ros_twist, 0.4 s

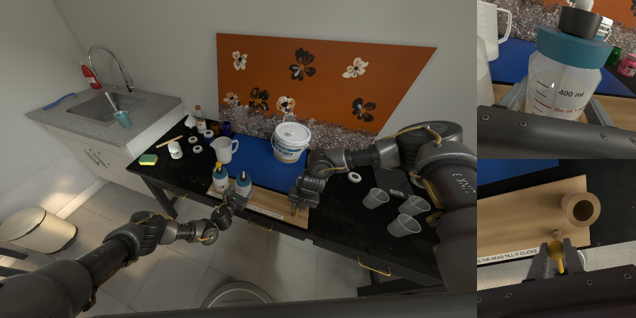R 455 -284 78, 1 -1 -100, -38 -93 0, 24. L 594 -57 59, 84 -53 -14, -53 -85 0, 79. Base. Head -3 46. Camera 130 -4 747, 69 -4 -72, -5 -100 0

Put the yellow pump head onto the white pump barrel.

right_twist: {linear: {x: 0.022, y: 0.038, z: 0.050}, angular: {x: 0.00, y: 0.00, z: 0.00}}
right_gripper: {position: 0.016}
left_twist: {linear: {x: 0.000, y: 0.000, z: 0.000}, angular: {x: 0.00, y: 0.00, z: 0.00}}
left_gripper: {position: 0.075}
cmd_vel: {linear: {x: 0.000, y: 0.000}, angular: {z: 0.000}}
head: {pan: 0.00, tilt: 0.00}
